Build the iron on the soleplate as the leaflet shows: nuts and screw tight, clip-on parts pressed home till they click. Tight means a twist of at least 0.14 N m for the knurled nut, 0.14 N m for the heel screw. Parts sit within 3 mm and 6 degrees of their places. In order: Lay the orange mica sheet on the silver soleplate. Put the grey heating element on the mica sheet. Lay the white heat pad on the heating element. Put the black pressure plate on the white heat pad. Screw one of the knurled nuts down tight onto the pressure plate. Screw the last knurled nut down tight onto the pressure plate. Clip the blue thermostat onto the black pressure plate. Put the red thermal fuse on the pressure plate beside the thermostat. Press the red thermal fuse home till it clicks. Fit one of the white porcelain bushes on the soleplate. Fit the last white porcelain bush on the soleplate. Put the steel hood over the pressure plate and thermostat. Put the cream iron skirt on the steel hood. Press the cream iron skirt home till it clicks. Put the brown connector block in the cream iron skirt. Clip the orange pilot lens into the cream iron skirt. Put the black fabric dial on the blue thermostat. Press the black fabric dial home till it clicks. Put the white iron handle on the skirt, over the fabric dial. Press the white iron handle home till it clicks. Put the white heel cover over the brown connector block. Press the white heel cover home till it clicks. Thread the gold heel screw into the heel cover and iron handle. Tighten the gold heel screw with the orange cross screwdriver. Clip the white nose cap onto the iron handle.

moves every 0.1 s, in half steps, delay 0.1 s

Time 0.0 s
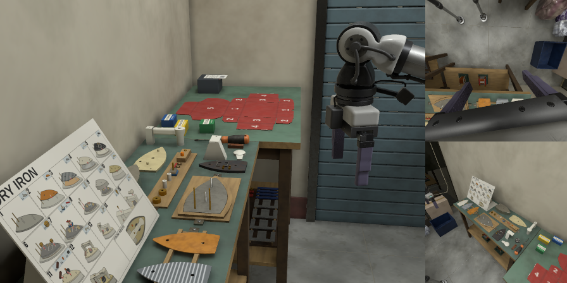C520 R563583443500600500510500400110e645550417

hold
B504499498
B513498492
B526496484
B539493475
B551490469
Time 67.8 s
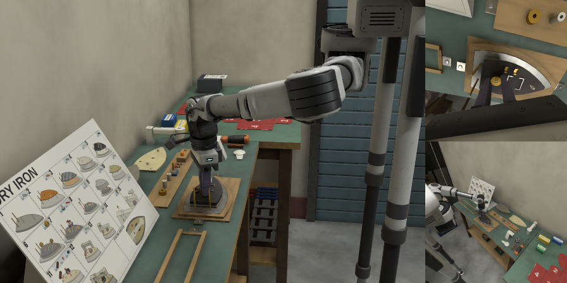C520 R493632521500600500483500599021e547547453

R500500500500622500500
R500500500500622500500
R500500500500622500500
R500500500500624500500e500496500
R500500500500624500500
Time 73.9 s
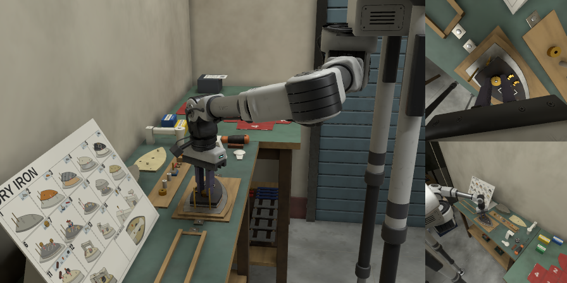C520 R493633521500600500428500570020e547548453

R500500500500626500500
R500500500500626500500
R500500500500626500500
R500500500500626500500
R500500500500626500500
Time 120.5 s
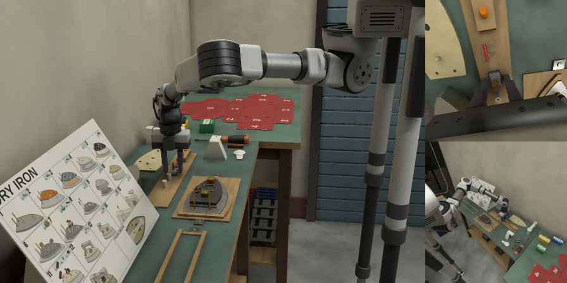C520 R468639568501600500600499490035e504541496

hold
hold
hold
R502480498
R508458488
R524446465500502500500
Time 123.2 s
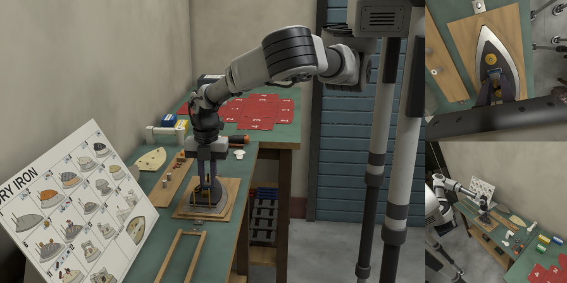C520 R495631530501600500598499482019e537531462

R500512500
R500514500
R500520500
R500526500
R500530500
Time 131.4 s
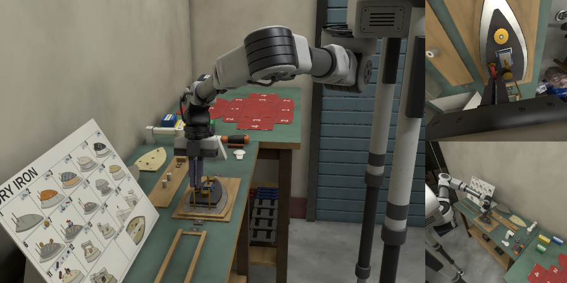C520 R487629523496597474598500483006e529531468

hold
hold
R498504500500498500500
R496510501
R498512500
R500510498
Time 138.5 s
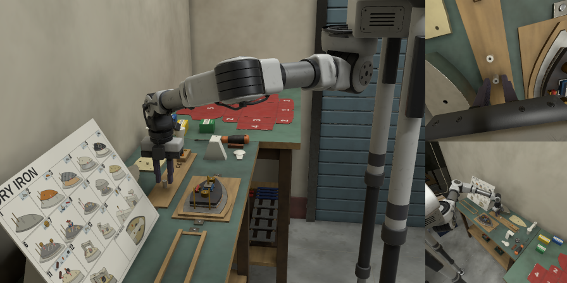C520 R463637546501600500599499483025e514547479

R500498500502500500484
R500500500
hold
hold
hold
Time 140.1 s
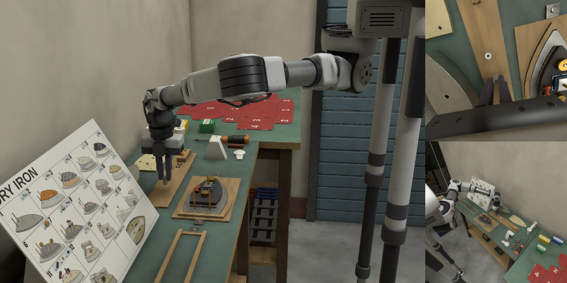C520 R464632545501600501599499483012e516545477

R549454429500500500497
R552456422500502500497
R551456420500502500497
R552458422500502498497
R548460427500500498497
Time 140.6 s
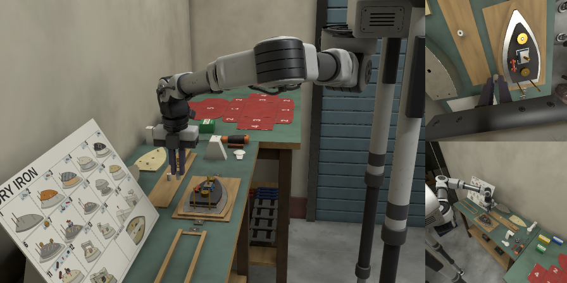C520 R477620526500600500598500482012e533535463

R545466433500500500497
R537482445500500500497e564492471
R527498457500500498497
R514512475500500498497
R507518491498500500497
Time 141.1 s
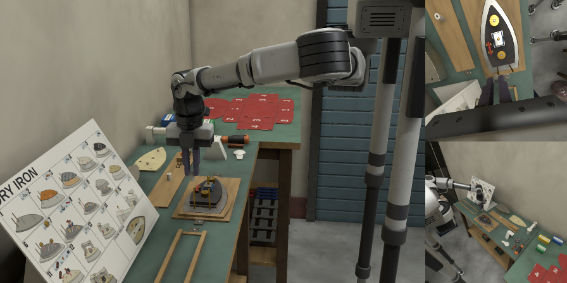C520 R486615512500600501598500482012e551531455

R502512500498500500497
R500504500500500500497
R500500500500500500497
R500500500500500500497
R500500500500500500497
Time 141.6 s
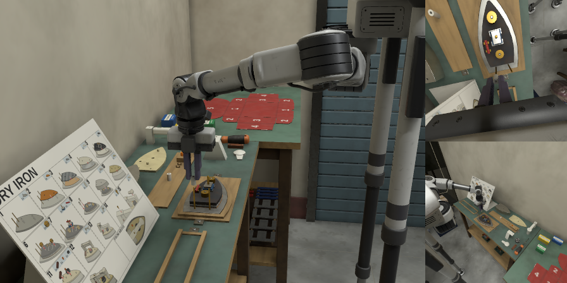C520 R487617511500600500598500482012e551531454

R500500500500500500497
R500500500500500500497
R500500500500500500497
R500502500500500500497
R500506500500500500497
R500512500500500498497
R500514500500500498497
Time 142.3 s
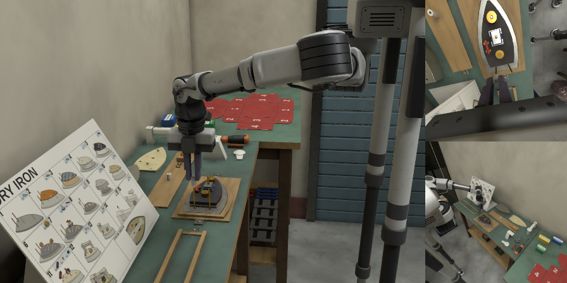C520 R487618511500600500598500482012e551532454

R500514500500500500497
R500520500500500502497
R500526498500500500497
R500534500500500500497
R500538500500500500505
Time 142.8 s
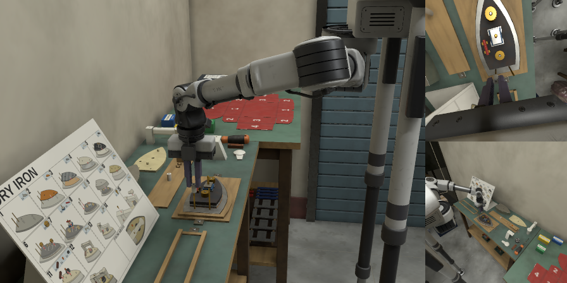C520 R487623511501600500598499482012e550534454

R500540500
R500540500
R500536500
R500530500
R500516500
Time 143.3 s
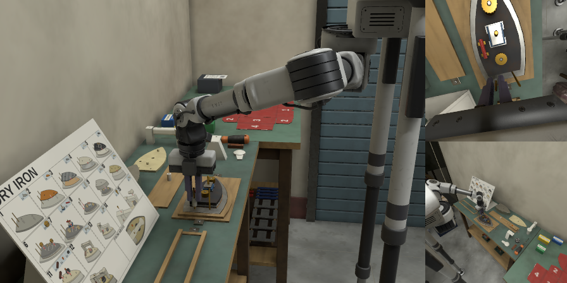C520 R487633511501600500598499482012e547540454

R500506500
hold
hold
R500500500500500500510
R500498500500500500507
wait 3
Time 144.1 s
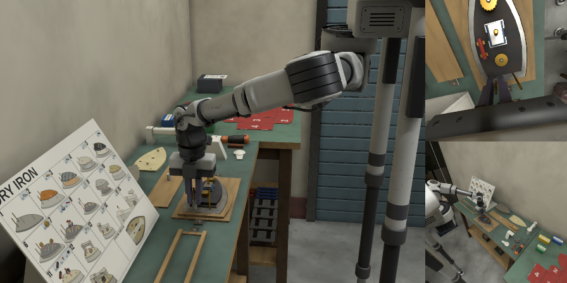C520 R487634511501600500598499482018e547541454

hold
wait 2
R500478500
R498452502
R494424511
R487416529
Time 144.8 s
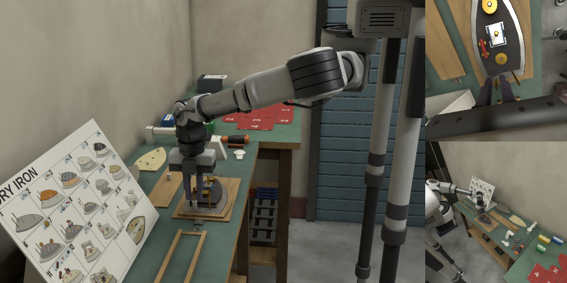C520 R487630511501600500598499482019e548538454

R473436557
R462468586502500500506
R454500599
R455518601
R454528599
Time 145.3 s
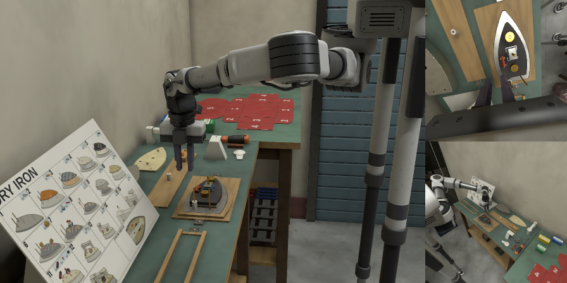C520 R479617527501600501598499482025e536533462

R456530599
R457532595
R460532588
R469534570
R478536550
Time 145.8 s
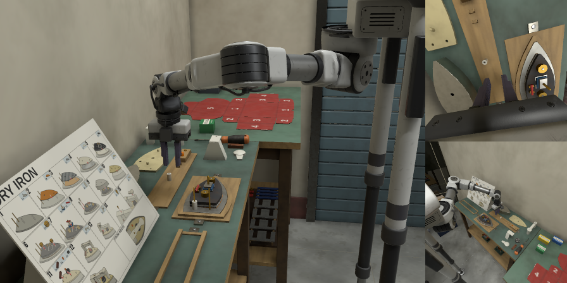C520 R468625551501600500598499482025e515540479

R488532526
R494526511
hold
hold
R500500500
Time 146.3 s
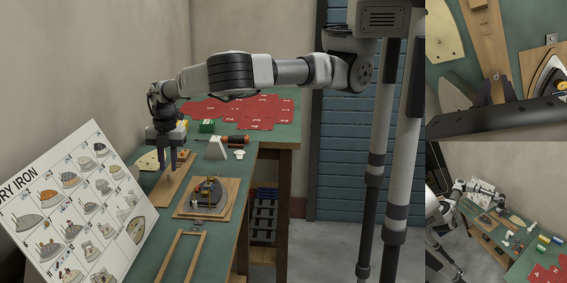C520 R465632558501600500598499482025e509545485

hold
hold
R500510500
R502520500
R502522500
R500516498
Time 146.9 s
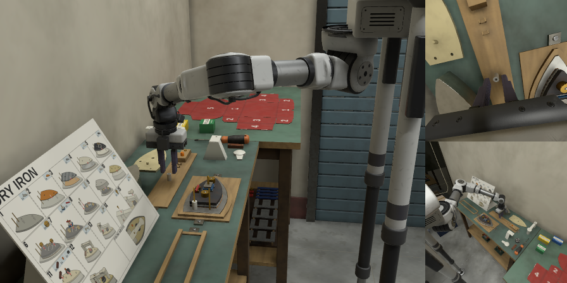C520 R465635558501600501598499482025e509546485

hold
R500504500
hold
R500502500500500500484
R500500500
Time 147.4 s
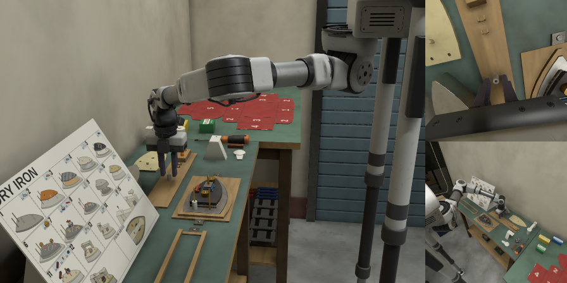C520 R465637558501600500598499482025e509547485

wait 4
R500500500500500500497
R500500500500500500497
R500500500500500500497
R500500500500500500497
R500500500500500500505
hold
hold
hold
R505482493
R511462482
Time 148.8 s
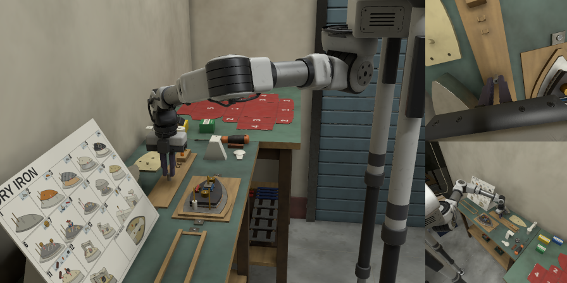C520 R465637558501600501598499482012e509547485

R525454457
R541458434
R551462420
R554464416
R554466414
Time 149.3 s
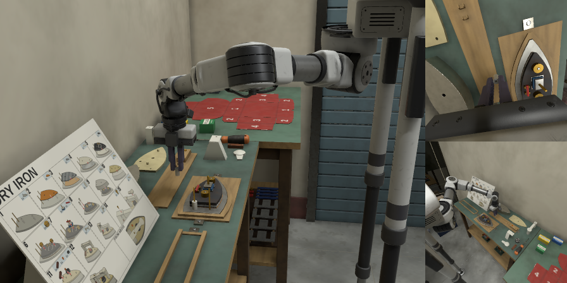C520 R474626544500600501598500482012e519539474

R556468411
R556466411
R556466413
R553468418498500500500e598478455
R548474425
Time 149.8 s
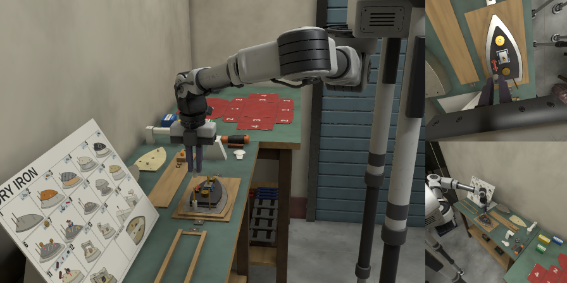C520 R489617522500600501598500482012e543530458

R540486436
R532500452500500498500
R518514473
R506520489
hold
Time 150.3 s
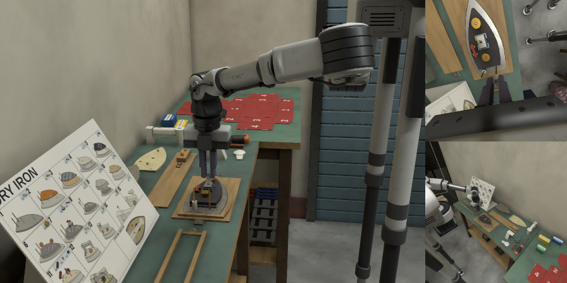C520 R497616509500600500598500482012e560529452

R500504500
R500500500
hold
hold
R500506500
R500512500
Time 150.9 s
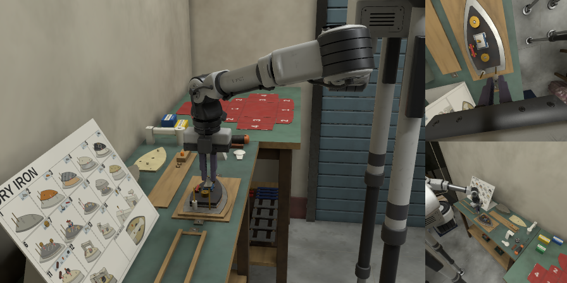C520 R497617509500600500598500482012e560529452

R500514500
R500514500
R500520500
R500528500
R500534500
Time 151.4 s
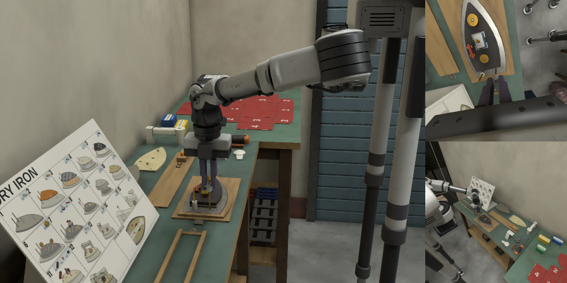C520 R497622509500600500598500482012e559531451

R500538500
R500540500
R500538500
R500534500
R500528500
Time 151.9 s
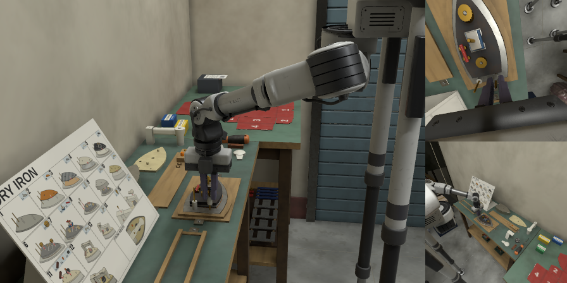C520 R497631509500600500598500482012e556537451

R500518498
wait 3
R500500500500500500510
R500500500500500500507
hold
hold
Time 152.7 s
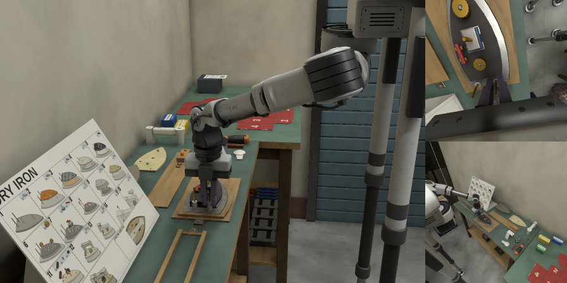C520 R496634509500600500598500482012e555539451

hold
hold
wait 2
R500476500
R498452502
R493428505
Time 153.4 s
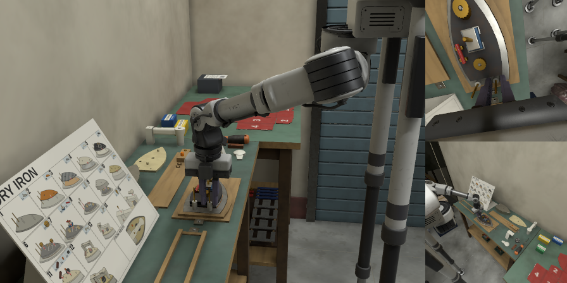C520 R496633509500600500598500482019e555538451

R480422514500500500540
R451446531500500500540
R423482548500500500540
R408506556500502498540
R405510559500502500540
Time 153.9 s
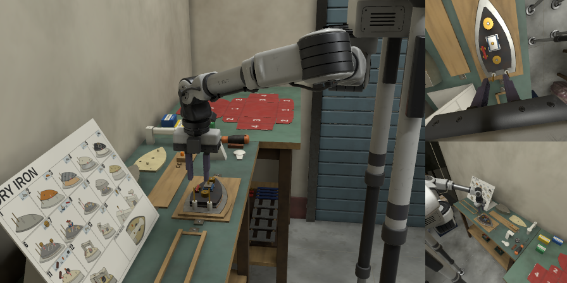C520 R487619515500600500598500482038e549532455

R407510559500502500540
R408510556500500500540
R406510557500500502540
R406510557
R407510559500502502500
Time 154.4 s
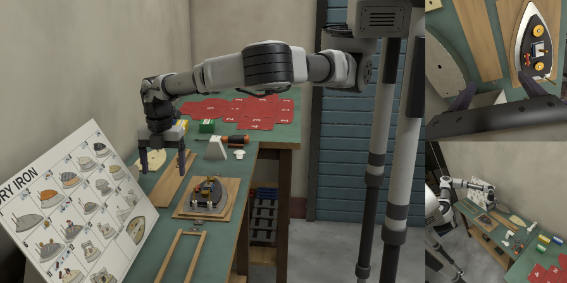C520 R463622529501600500598499481099e525538469

R408510556
R412510554
R417510549
R434516540
R450524529
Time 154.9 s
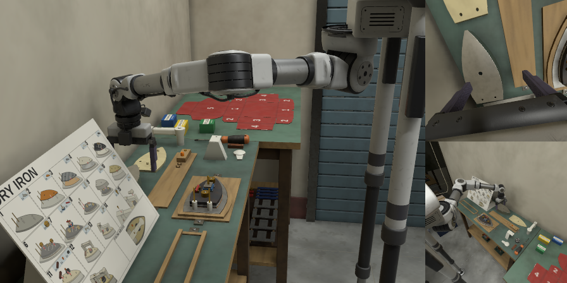C520 R441624544501600500598499480110e508545488

R472528515
R489524506
hold
R500504498
R500500498500502500500
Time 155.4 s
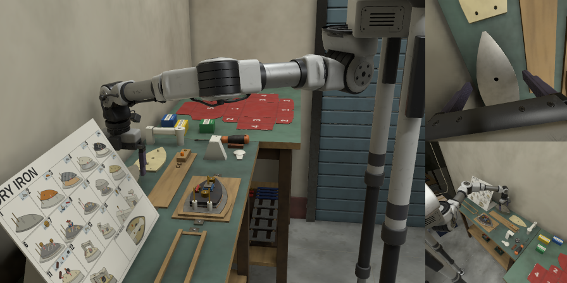C520 R434630548501600500598499480110e503550495

hold
hold
R500516500
R500532498
R498536498
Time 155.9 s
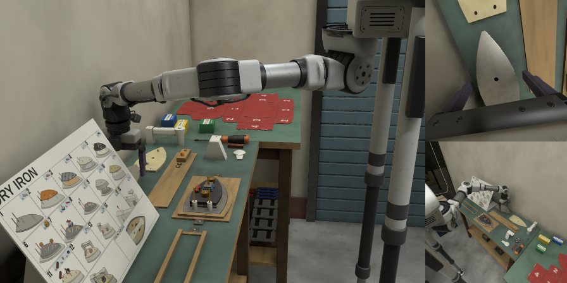C520 R434631548500600500598500479110e503550495

R498526498
R500514500
hold
hold
R500500498500500500477
hold
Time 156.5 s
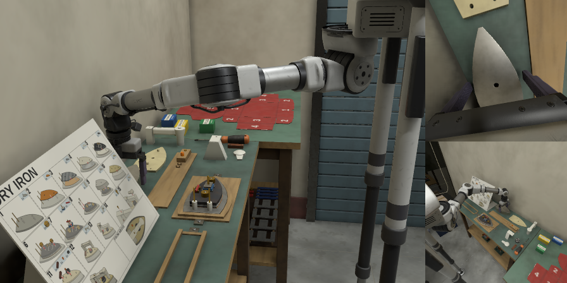C520 R434637547501600500598499479110e503553495

hold
hold
hold
hold
hold
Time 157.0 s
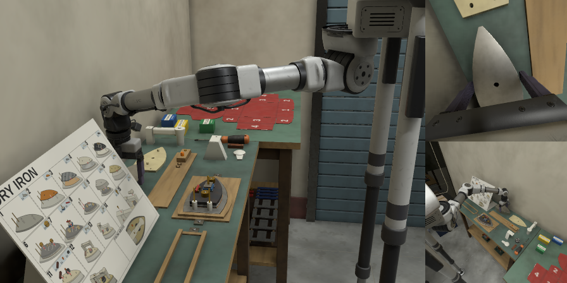C520 R434637547501600500598499479097e503553495

hold
R506478499
R520456497
R549444488
R580450480
R599456475500498500500
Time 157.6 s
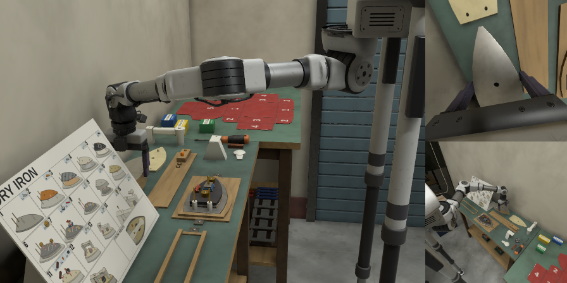C520 R440629546500600500598500479096e506548491

R607460473
R609464473500498498500
R609464473
R609464473500498498500
R609464473
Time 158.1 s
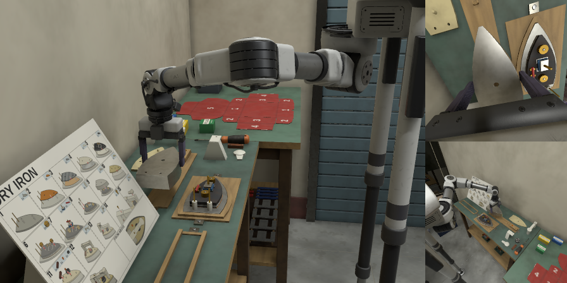C520 R467619539500600500598500481096e521536473

R607466473
R601472474500498498500
R586490479
R568510484
R541534491
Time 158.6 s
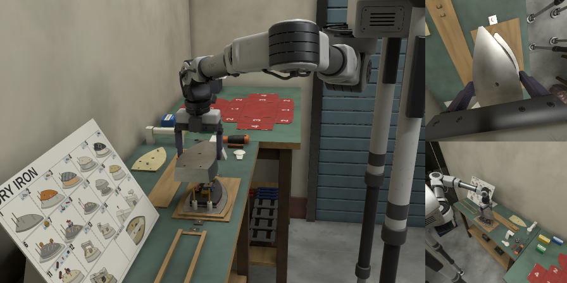C520 R492613533500600500598500482096e539527462

R517548495
R504546499
R500532500
R500514500
hold
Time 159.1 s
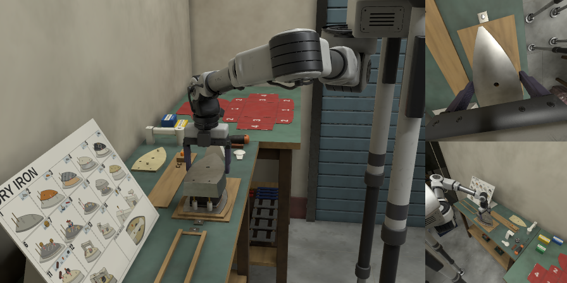C520 R496622532501600500598499482096e540531460

hold
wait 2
R500508500
R500516498
R500518498
R500514498
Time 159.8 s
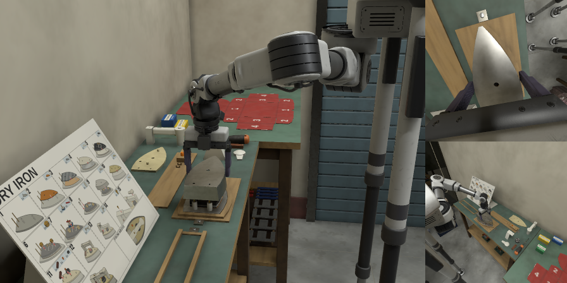C520 R496625532501600500598499482096e539533460

R500510498
R500510500
R500516500
R500524500
R500528500
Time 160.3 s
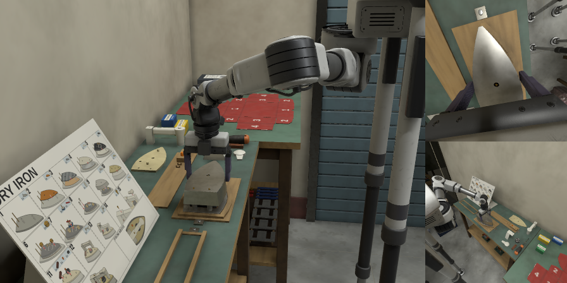C520 R496629532501600500598499482096e538535460

R500524500
R500514500
hold
hold
hold
R500500500500500498510
